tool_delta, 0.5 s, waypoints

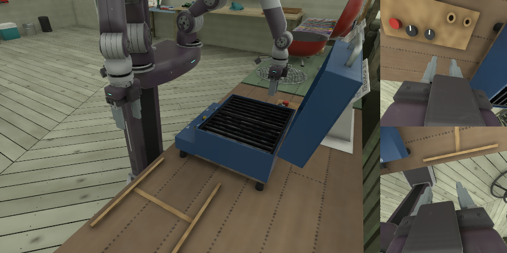R -191 378 595, 0 100 1, -53 1 -85, 60. L 379 448 947, 1 100 -2, -52 -1 -85, 34. Base. Camera 594, 0 56 83, 100 0 0

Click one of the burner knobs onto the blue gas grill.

R500500500 L534442563501498502500 B500500500
